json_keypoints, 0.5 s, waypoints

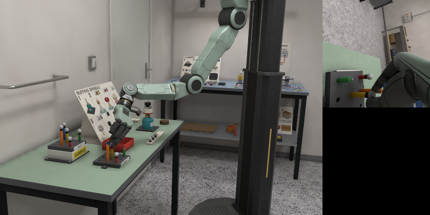R 731 283 88, 55 15 -82, -19 98 4, 5, tips 22 38 149, 21 71 151, 8 54 76, -14 52 68. Base. Camera 831 1620 523, -22 -95 -21, -97 22 2
{"arm": {"points": [664.2, 265.2, 186.1, 733.1, 270.3, 87.1, 728.2, 295.1, 88.3], "thumb": [21.5, 37.9, 149.2], "index": [21.2, 70.7, 150.9], "middle": [8.1, 53.8, 75.9], "ring": [-14.2, 51.6, 67.6]}, "base": [0.0, 0.0, 0.000]}

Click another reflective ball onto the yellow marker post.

{"arm": {"points": [664.4, 265.3, 184.9, 734.3, 264.4, 85.6, 727.2, 301.0, 87.3], "thumb": [20.3, 30.6, 148.1], "index": [20.1, 79.7, 149.6], "middle": [8.1, 52.8, 83.9], "ring": [-13.2, 48.6, 75.6]}, "base": [0.0, 0.0, -0.001]}
